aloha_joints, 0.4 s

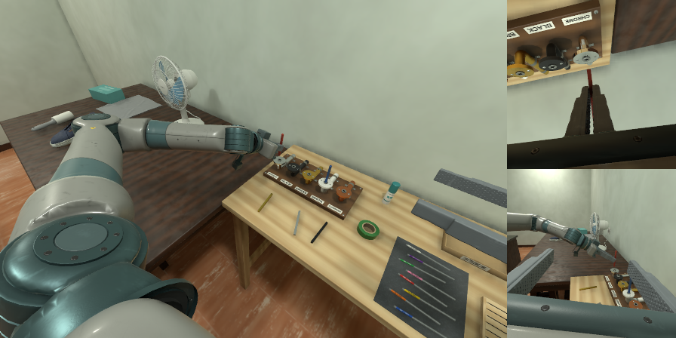R joints 43 39 -29 130 -83 47 -9, 498 -16 346, 13 99 -7, 98 -14 -13, 128. L joints 64 73 -76 122 25 -53 66, 682 413 147, 85 1 -53, 3 100 6, 6. Torso joints 667. Camera 119 56 602, 58 49 -65, 65 -76 0
[1.122, 1.273, -1.321, 2.126, 0.442, -0.926, 1.151, 0.04, 0.753, 0.678, -0.500, 2.271, -1.443, 0.828, -0.158, 1.00, 0.667]

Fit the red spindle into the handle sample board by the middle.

[1.120, 1.269, -1.340, 2.105, 0.410, -0.897, 1.231, 0.00, 0.752, 0.678, -0.500, 2.271, -1.443, 0.828, -0.158, 1.00, 0.668]
